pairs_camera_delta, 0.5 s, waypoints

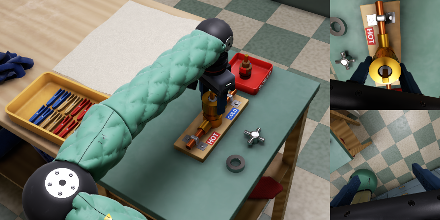R 578 -388 1181, 8 68 73, 80 -48 36, 110. L 122 -19 1168, 7 68 73, -58 -57 58, 54. Base. Camera 943, -8 -68 -73

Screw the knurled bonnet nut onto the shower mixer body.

R: position x=+0 y=+0 z=+0 | L: position x=+0 y=+8 z=+8 grip=-10 | base forward=+0 left=+0 turn_left=+0.0
